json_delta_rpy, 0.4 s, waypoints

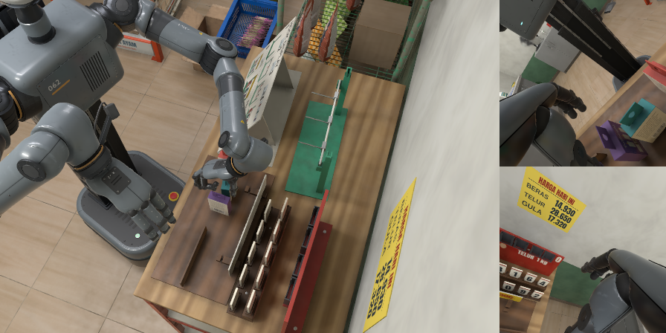R 587 -187 523, 0 0 -100, 100 0 0, 96, tips 17 -13 122, 29 106 123, 6 107 125, -18 107 121. L 542 44 168, 8 -24 -97, 95 31 0, 78, tips 16 1 124, 28 -94 125, 6 -94 125, -13 -40 67. Camera 971 -327 1323, -30 37 -88, 79 61 -2

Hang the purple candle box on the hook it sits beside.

{"right": {"position": {"x": -0.2, "y": 0.7, "z": 0.2}}, "left": {"position": {"x": -0.4, "y": 0.4, "z": -60.2}, "rotation": {"roll": -0.4, "pitch": -0.2, "yaw": -1.9}, "thumb": {"thumb_x": 0.1, "thumb_y": -0.1, "thumb_z": 0.0}, "index": {"index_x": 0.5, "index_y": -0.1, "index_z": 0.0}, "middle": {"middle_x": 0.0, "middle_y": -0.2, "middle_z": 0.0}, "ring": {"ring_x": -0.2, "ring_y": 0.3, "ring_z": -0.4}}}
